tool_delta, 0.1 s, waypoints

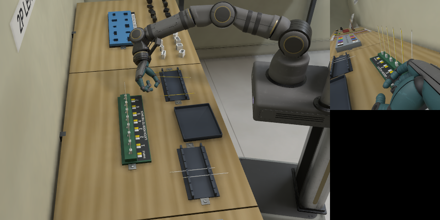R -37 771 1067, 63 60 -49, -62 2 -78, 6, tips 15 26 91, 15 53 92, 5 37 62. Base. Camera 1647, 0 63 78, 100 0 0

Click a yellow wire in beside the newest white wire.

R504453531529455464500t500500500i500500500m500500500 B500500500
